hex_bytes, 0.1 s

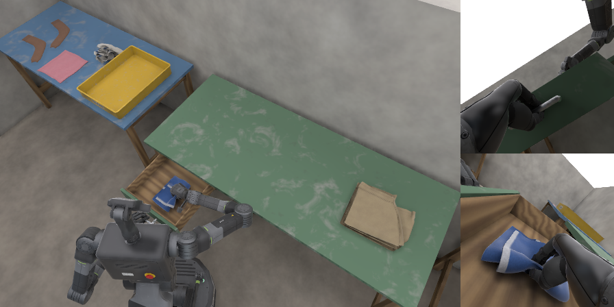R -430 1750 866, -31 93 20, -73 -37 57, 5, tips 13 30 124, 22 51 126, 5 50 127, -13 49 123, -27 49 109. L -580 1743 727, 70 34 63, -25 94 -23, 0, tips 15 -39 123, 22 -49 125, 5 -44 121, -12 -47 121, -27 -46 108. Base. Camera 2458, -5 83 55, 100 6 0

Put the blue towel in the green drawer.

80082581B7C77FB80BFFF800800800800800800800800800800800800800800800800800800800800800FFF800800800800800800800800800800800800800800800800800800
